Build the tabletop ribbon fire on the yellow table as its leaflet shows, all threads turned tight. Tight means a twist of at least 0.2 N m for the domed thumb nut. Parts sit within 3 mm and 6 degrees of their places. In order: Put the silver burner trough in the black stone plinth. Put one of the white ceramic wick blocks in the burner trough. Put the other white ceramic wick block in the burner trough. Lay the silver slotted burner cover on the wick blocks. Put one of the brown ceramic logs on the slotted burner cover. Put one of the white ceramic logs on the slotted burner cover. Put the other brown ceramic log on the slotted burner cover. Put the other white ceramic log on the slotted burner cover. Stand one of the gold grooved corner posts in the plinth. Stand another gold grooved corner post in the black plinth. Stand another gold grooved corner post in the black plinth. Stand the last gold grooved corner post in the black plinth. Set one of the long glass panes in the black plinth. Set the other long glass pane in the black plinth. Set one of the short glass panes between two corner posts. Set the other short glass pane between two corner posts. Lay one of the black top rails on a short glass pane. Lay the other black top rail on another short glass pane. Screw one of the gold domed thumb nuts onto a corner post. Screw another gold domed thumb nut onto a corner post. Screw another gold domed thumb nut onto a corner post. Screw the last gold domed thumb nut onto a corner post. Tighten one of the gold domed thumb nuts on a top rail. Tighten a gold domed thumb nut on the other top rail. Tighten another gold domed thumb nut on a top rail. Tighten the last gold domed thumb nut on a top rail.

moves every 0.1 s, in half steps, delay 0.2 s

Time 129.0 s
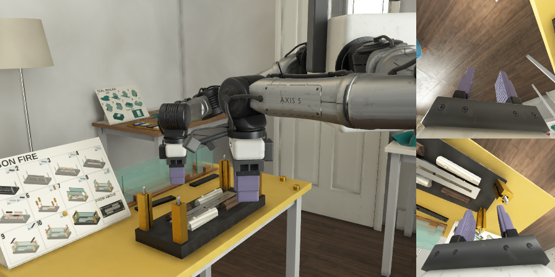C513 R471591504500600499504499400044e493548582 L512567414500600500496500600044e573516356

B501501509
hold
hold
hold
hold
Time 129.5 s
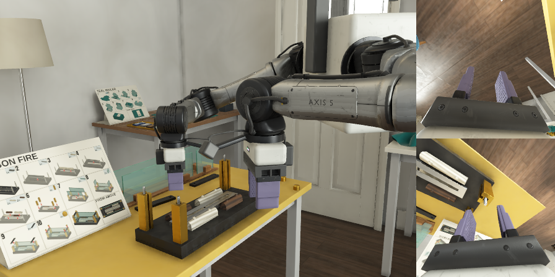C513 R471591497500600499509499400044e489548577 L517567409500600500490500600044e578516355

hold
R495502524500496500486
R489506552500490500500
R483510583500486500500
R479510600500482500500
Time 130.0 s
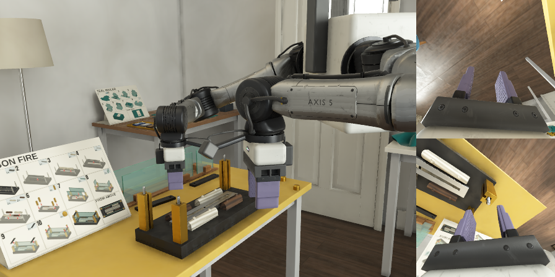C513 R470592503500600499513499401044e490548582 L516567409500600500490500600044e578516355

R478512611500480500500
R477512616500478500500
R477514620502478499500e534478592
R476514619502478499500e537476587
R476512619500480500500e541478581
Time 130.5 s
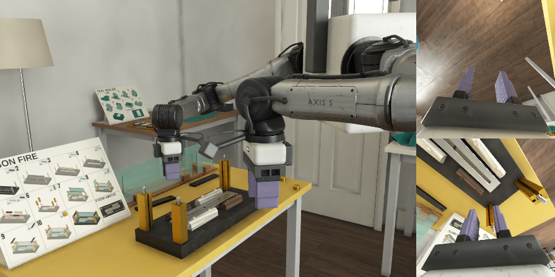C513 R464595533500600499531499405030e498545607 L517567409500600500490500600044e578516355

R476512619500480500500
R476512619501478502500
R476514617500478500500
R476514619502478499500
R476512619501478502500
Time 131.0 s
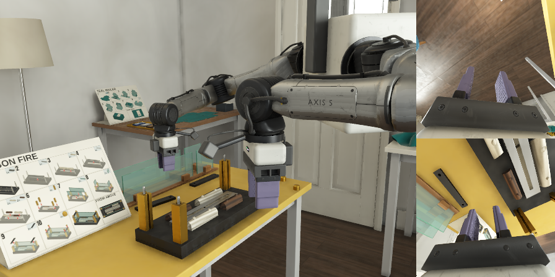C513 R458599565501600499549499413030e510540627 L517567409500600500490500600044e578516355

R476512619500478500500
R476514619500478500500e532480534
R474514618501478502500e528478530
R476512617503480501500
R477512614502480499500
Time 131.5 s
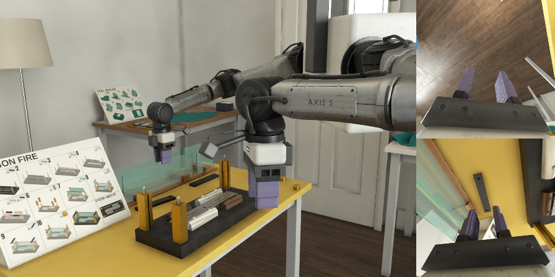C513 R451602600500600500568500426030e520535637 L517567409500600500490500600044e578516355

R480512606500480500500
R483508588500484500500
R488506564501488502500
R494504531
hold
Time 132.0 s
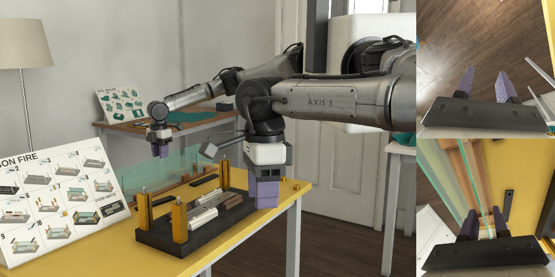C513 R446605624500600500578500437030e523534640 L517567409500600500490500600044e578516355

R499500498
hold
R499504498
R499524498
R499546498502498499500
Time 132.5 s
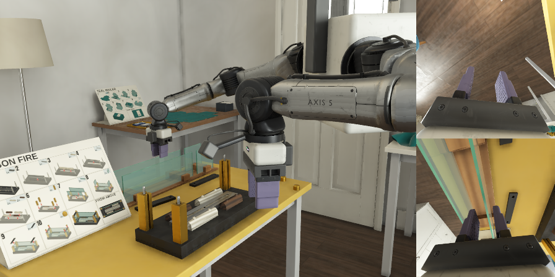C513 R446606624500600500578500437030e523534640 L517567409500600500490500600044e578516355

R499560498
R499562498
R499546498
R500524500
hold
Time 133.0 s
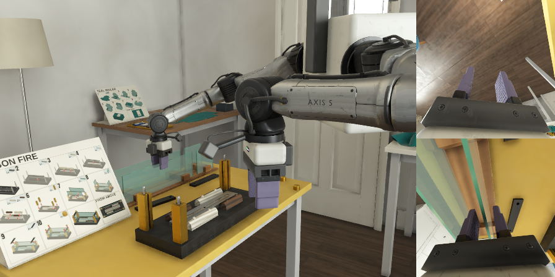C513 R446619623500600501578500438030e520541635 L517567409500600500490500600044e578516355

hold
R500500500500500500470
hold
hold
hold
hold
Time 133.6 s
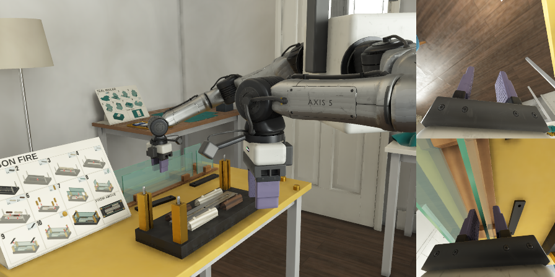C513 R446620623500600501578500438023e520541635 L517567409500600500490500600044e578516355

hold
hold
hold
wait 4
R500474500
R500446500
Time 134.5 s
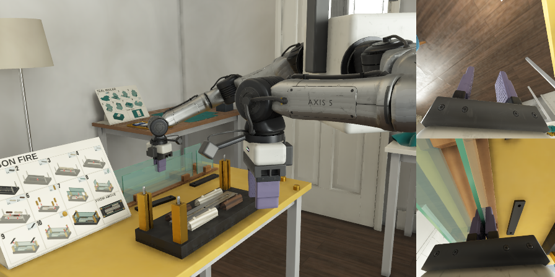C513 R446620623500600501578500437005e520541635 L517567409500600500490500600044e578516355

R498414501e510454524
R502390495
R514384477
R529394455
R544416434
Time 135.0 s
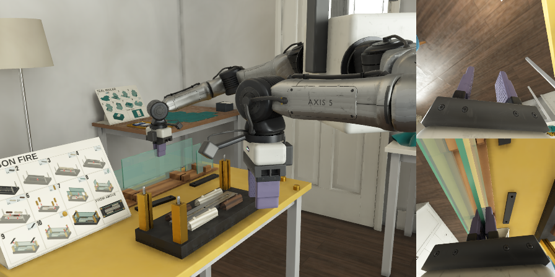C513 R448598621500600501578501438005e524531641 L517567409500600500490500600044e578516355

R556438416
R562454406
R566462400
R566466400
R565466401e489494494
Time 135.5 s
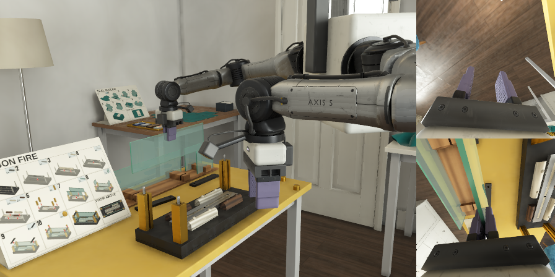C513 R463582599500600501578501437005e529526645 L517567409500600500490500600044e578516355

R565466401e480496489
R566466400e473500483
R568466399499498498500e464506476
R566466400e456508469
R566468400e449510461
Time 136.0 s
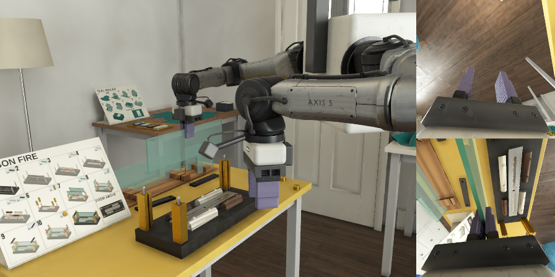C513 R481574573500600501578501437005e523526642 L517567409500600500490500600044e578516355

R566468400e439508448
R568472399e432510436
R565484403e431516423
R556522416e445534426
R542558435e465550439
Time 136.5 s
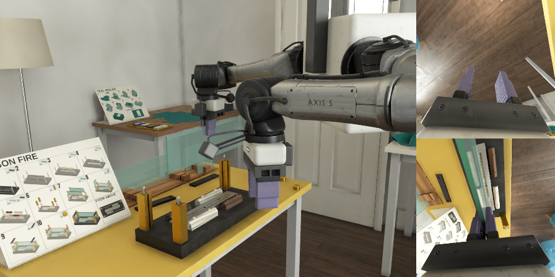C513 R498567547500600501578501437005e507529627 L517567409500600500490500600044e578516355

R528566462e488546466
R511554485e502534488
R502532499e504516498
hold
hold
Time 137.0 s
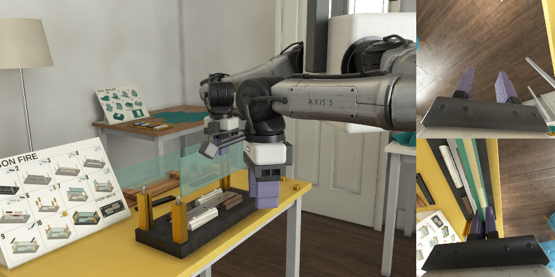C513 R504582537501600501578500438005e503540619 L517567409500600500490500600044e578516355

hold
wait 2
R497498499
R497502497
R497506499
R498508501
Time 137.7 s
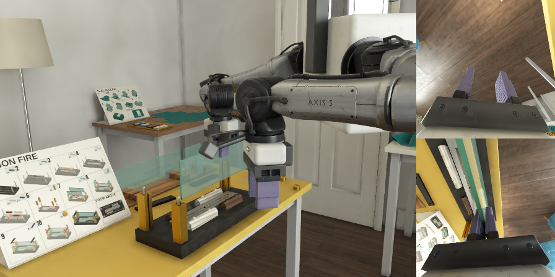C513 R504582537501600501578500438005e503540618 L517567409500600500490500600044e578516355

R498508501
R500508500
R500508500
R500508500
R500506500
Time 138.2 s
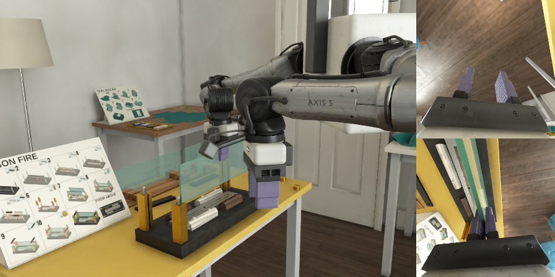C513 R504585537501600501578500438005e504541618 L517567409500600500490500600044e578516355

hold
hold
hold
R498516501
R498536501
R500552500
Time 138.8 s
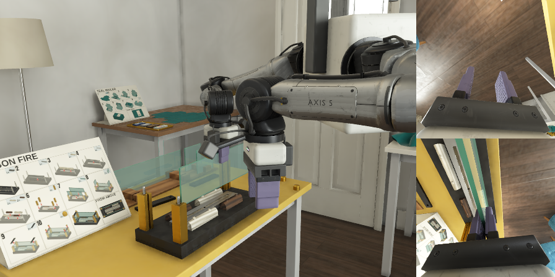C513 R504587537501600501578500438005e504543618 L517567409500600500490500600044e578516355

R500558500
R500562500
R500560500
R501550502
R499538503498500501500
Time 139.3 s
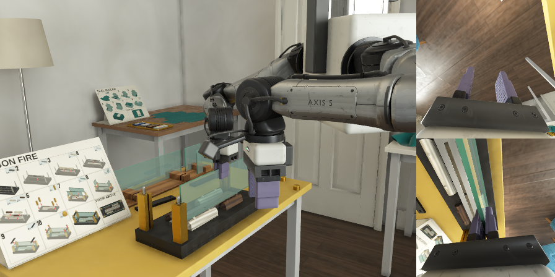C513 R504604537500600501578500438005e508551618 L517567409500600500490500600044e578516355

R498528501
R500522500500500500519
R500512500
hold
hold
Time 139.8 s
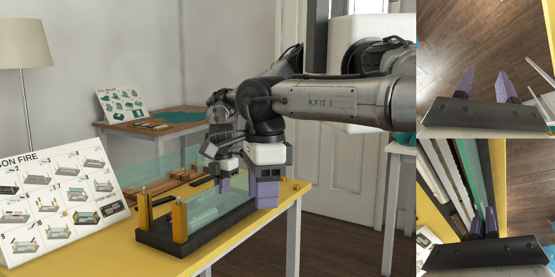C513 R504612537500600500578500438005e510554618 L517567409500600500490500600044e578516355

hold
hold
hold
hold
hold
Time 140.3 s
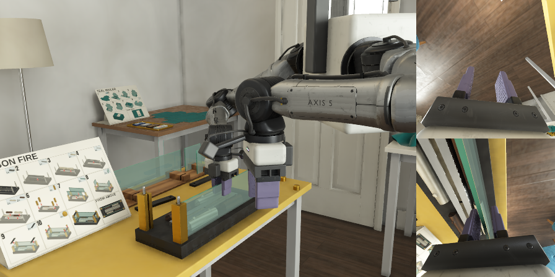C513 R504612537500600500578500438024e510554618 L517567409500600500490500600044e578516355

hold
R500472500e492482501
R497444503500500500506
R485418517
R474410535
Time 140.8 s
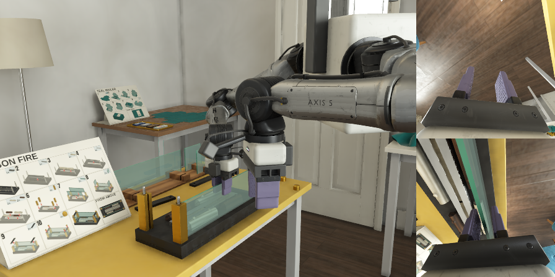C513 R504606537500600500578500438024e508551618 L517567409500600500490500600044e578516355

R453434563
R435468588
R427496600
R425510601
R425516601
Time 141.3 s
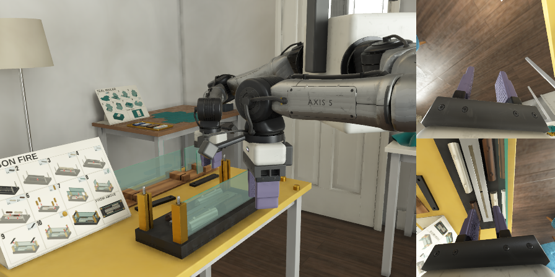C513 R492592553500600500578500438030e515538633 L517567409500600500490500600044e578516355

R424516602e534472535
R424516602
R424514602
R425516601
R425516601
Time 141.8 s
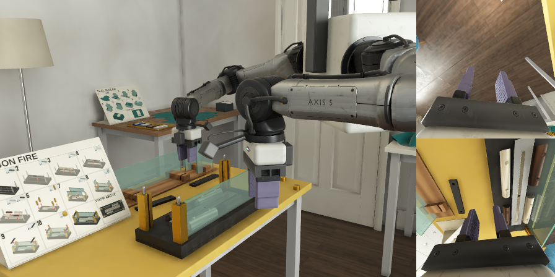C513 R472596580501600500578499438030e524532641 L517567409500600500490500600044e578516355

R425516601
R425516601
R425518599
R424518597501502502500
R426516597e461508469
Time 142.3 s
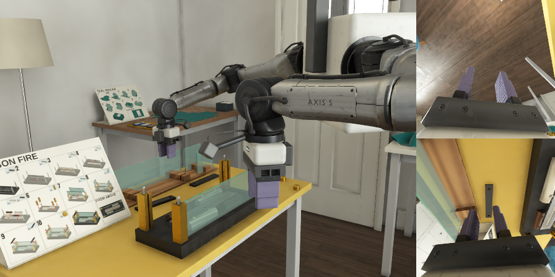C513 R450601611501600500578499438030e523532640 L517567409500600500490500600044e578516355

R430514591e455508460
R442512574
R457510553
R479508526
R492504506
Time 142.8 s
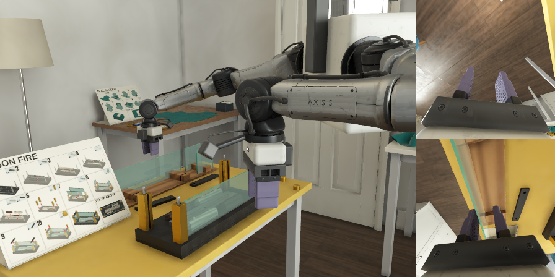C513 R434604632500600500578500437030e512535630 L516567409500600500490500600044e578516355

hold
hold
hold
hold
R509500511
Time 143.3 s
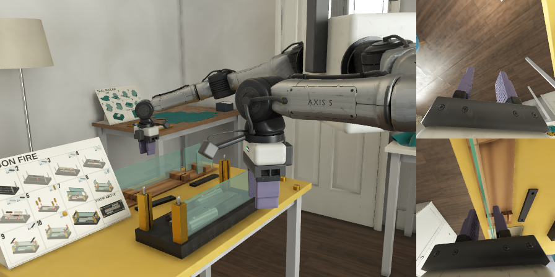C513 R432605634500600500578500437030e511536629 L517567409500600500490500600044e578516355

R519500525
R525500528
R522500526
R513500514
R504500505
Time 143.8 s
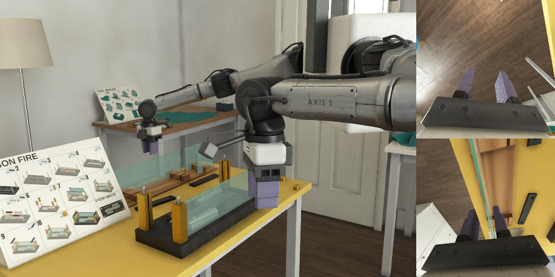C513 R437605640500600500578500437030e515535633 L517567409500600500490500600044e578516355

hold
hold
R500524500
R500548500
R502564499
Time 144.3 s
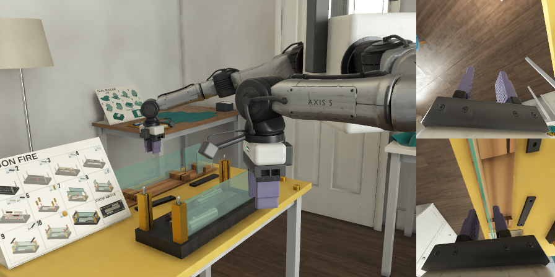C513 R437607640500600500578500437030e515536633 L517567409500600500490500600044e578516355

R500562500
R500544500500498500500
R500524500
hold
hold
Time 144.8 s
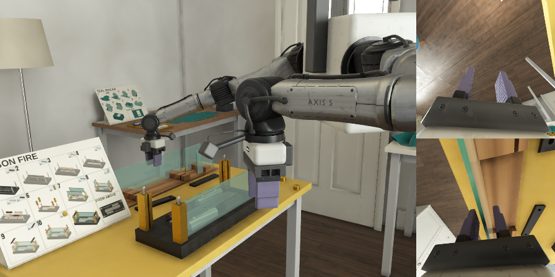C513 R438620640500600500578500438030e512543628 L517567409500600500490500600044e578516355

hold
R500500500500500500470
hold
hold
hold
hold
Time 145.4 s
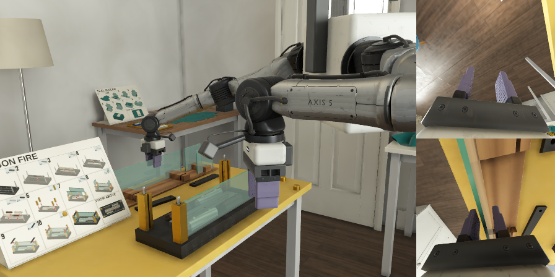C513 R438620640500600500578500438014e512543627 L517567409500600500490500600044e578516355

hold
hold
R500500500500500500500
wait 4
R500474500
R500442500e512464528
R496406502e518446538
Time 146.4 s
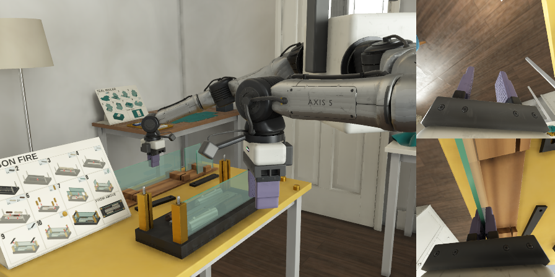C513 R438620640500600500578500438005e513542628 L517567409500600500490500600044e578516355

R497382503e522442541
R498370501e524444537
R501372493e522446532
R514388466e531454532
R529410436e533464532
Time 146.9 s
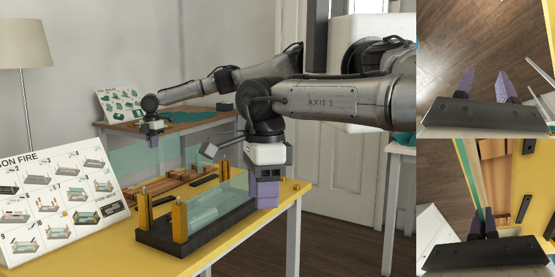C513 R438590640501600501578500438005e518528638 L517567409500600500490500600044e578516355

R544444410e536478528
R552472391e528490521
R555484383e521498513
R557486383e512496508
R558486384e503496503
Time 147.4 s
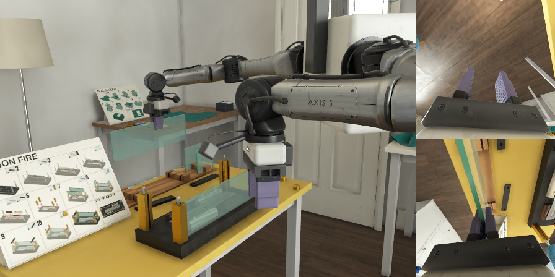C513 R450576616500600501578500437005e526523644 L517567409500600500490500600044e578516355

R556486385
R555484383
R554484382
R555484383
R556488385e458504468
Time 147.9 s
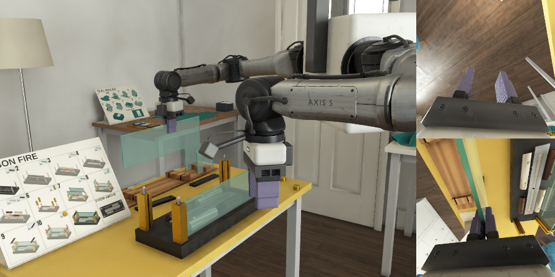C513 R463573588500600501578500437005e523524642 L517567409500600500490500600044e578516355

R552504391498498501500
R544520403
R530542437
R514548470
R504532494
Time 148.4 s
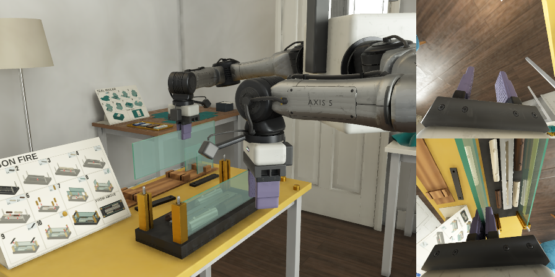C513 R477576560500600501578501438005e512528633 L517567409500600500490500600044e578516355

hold
hold
R500500500
R500498500
R501488502
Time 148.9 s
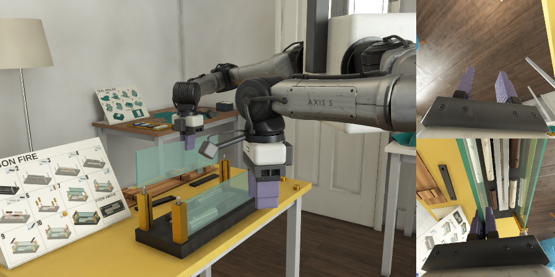C513 R477581558498600498578500438005e513530633 L517567409500600500490500600044e578516355

R505478507
R511478515503500497500
R516486523
R520494526502500499500
R521498524
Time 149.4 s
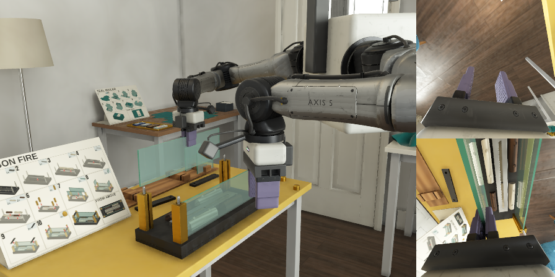C513 R480578561501600501578500438005e514529635 L517567409500600500490500600044e578516355

R511498515
R502496506500500500500
hold
hold
hold
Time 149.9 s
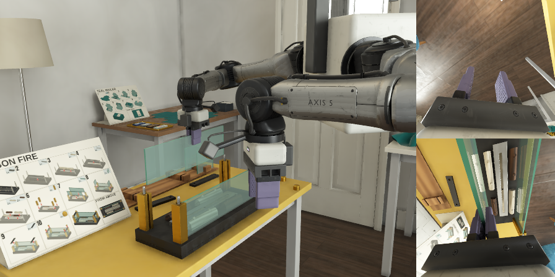C513 R483578565502600503578500438005e517528637 L517567409500600500490500600044e578516355

R500500500498500501500
R497504499496500502500
R498508501
R500508500
R500508500
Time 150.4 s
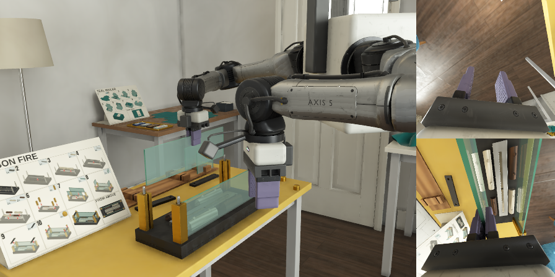C513 R483580565502600501578499438005e518528637 L517567409500600500490500600044e578516355

R499508498
R500508500
R500508500
R498508501
R498508501
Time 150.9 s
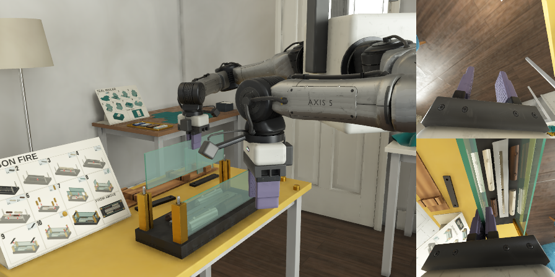C513 R483583565502600501578500438005e518530637 L517567409500600500490500600044e578516355

R498508501
R500508500
R500508500
hold
hold
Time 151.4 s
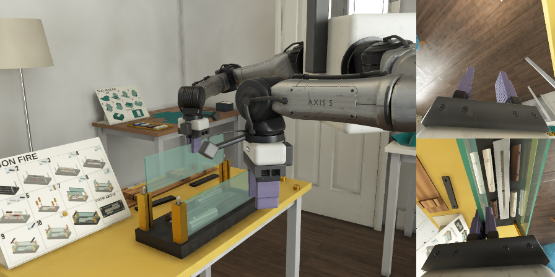C513 R483586565501600501578500438005e518531637 L517567409500600500490500600044e578516355

hold
R498516501
R498538501
R500554500
R500558500e500518494
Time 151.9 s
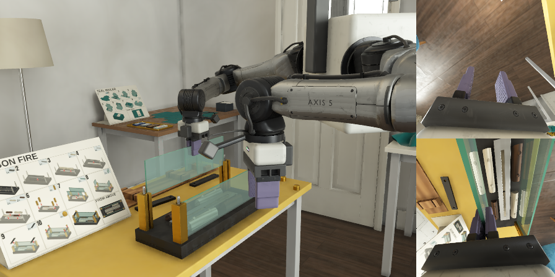C513 R483592565502600501578500438005e518533637 L517567409500600500490500600044e578516355

R500560500e499520492
R500558500e498522490
R500550500
R500538500
R500528500
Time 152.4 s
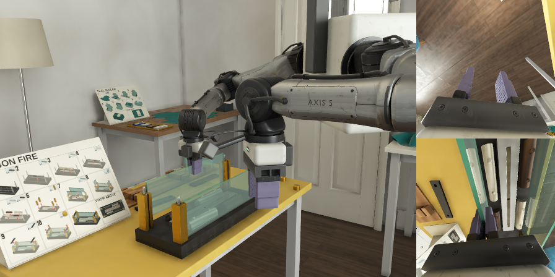C513 R483607565502600501578500438005e518539634 L517567409500600500490500600044e578516355

R500524500501500502519
R500512500
hold
hold
hold
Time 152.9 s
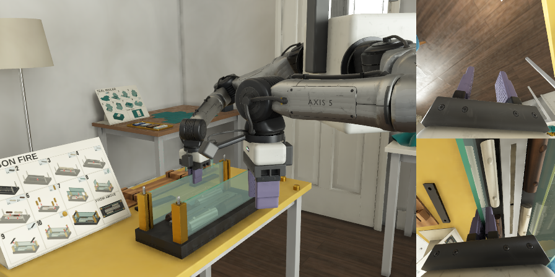C513 R483612565501600502578500438014e518542633 L517567409500600500490500600044e578516355

hold
hold
hold
R499474503
R499446509500500500506
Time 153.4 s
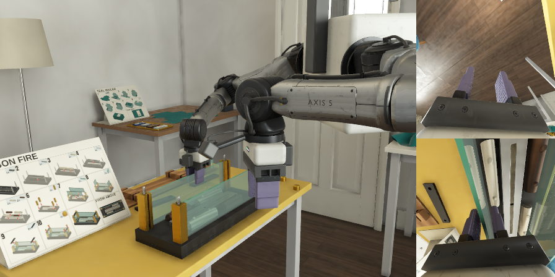C513 R483612565501600502578500438024e518542633 L517567409500600500490500600044e578516355

R498424536
R497422564
R495448596
R495480617
R495500626
